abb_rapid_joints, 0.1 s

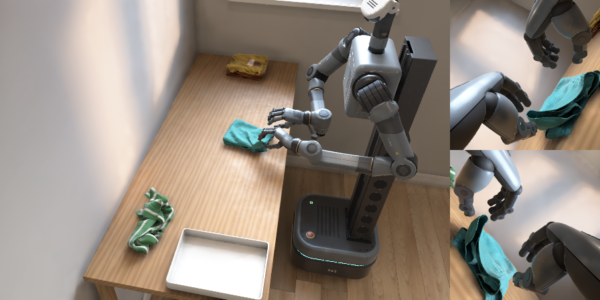R joints 31 25 -93 109 -57 -95 83, 412 53 78, 77 -13 -62, 64 25 73, 29, tips 17 24 123, 26 69 125, 6 69 125, -15 69 121. L joints -39 22 -15 124 -50 10 42, 434 178 76, 77 -12 -62, -51 46 -72, 28, tips 17 -24 123, 26 -69 125, 6 -70 125, -15 -69 121. Torso joints 685. Base. Camera 376 1527 1208, 13 -74 -66, -98 -18 1
T_ROB_R: MoveAbsJ [31.2,24.9,-93.0,109.0,-57.0,-95.1,83.0], vmax, fine, tool0;
T_ROB_R: g_MoveTo 28.6;
T_ROB_R: Set_thumb [17.3,24.1,123.2];
T_ROB_R: Set_index [25.5,68.9,124.7];
T_ROB_R: Set_middle [5.6,69.4,124.6];
T_ROB_R: Set_ring [-14.6,69.4,121.1];
T_ROB_L: MoveAbsJ [-38.7,21.6,-15.2,123.9,-49.9,10.2,42.3], vmax, fine, tool0;
T_ROB_L: g_MoveTo 28.3;
T_ROB_L: Set_thumb [17.2,-24.4,123.5];
T_ROB_L: Set_index [25.5,-68.9,124.6];
T_ROB_L: Set_middle [5.6,-69.5,125.0];
T_ROB_L: Set_ring [-14.6,-69.3,121.1];
Set_torso [685.4];
Set_base [0.0,0.0,0.0];

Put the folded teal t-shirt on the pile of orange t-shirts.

T_ROB_R: MoveAbsJ [31.0,24.9,-90.0,116.3,-50.6,-96.3,77.6], vmax, fine, tool0;
T_ROB_R: g_MoveTo 27.4;
T_ROB_R: Set_thumb [17.3,25.0,123.2];
T_ROB_R: Set_index [25.5,67.9,124.7];
T_ROB_R: Set_middle [5.6,68.4,124.6];
T_ROB_R: Set_ring [-14.6,68.4,121.1];
T_ROB_L: MoveAbsJ [-36.5,40.4,-17.9,132.1,-46.6,-5.3,53.6], vmax, fine, tool0;
T_ROB_L: g_MoveTo 28.1;
T_ROB_L: Set_thumb [17.2,-24.2,123.3];
T_ROB_L: Set_index [25.6,-68.8,124.7];
T_ROB_L: Set_middle [5.6,-68.5,125.0];
T_ROB_L: Set_ring [-14.6,-67.3,121.1];
